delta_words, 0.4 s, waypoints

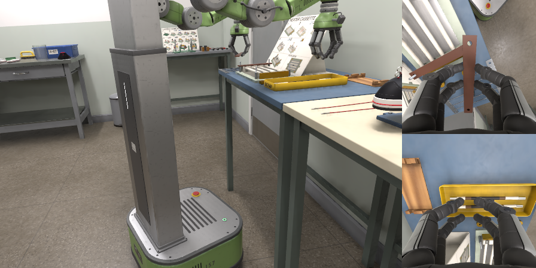R 461 120 1104, 0 100 0, -98 0 -18, 17, tips 18 -16 146, 18 17 146, -18 16 147, -18 -16 147. L 195 135 1533, -1 100 1, -95 -1 31, 16, tips 18 16 146, 18 -16 146, -18 -16 146, -18 16 146. Base. Camera 1055, -2 35 94, 100 6 0

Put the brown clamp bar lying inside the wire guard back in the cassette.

R right 0 close 1t500500500i500500500m500500500r500500500 L right 44 down 2 near 117 cw 28 close 15t500485494i500523490m500524489r500477489 B500500500
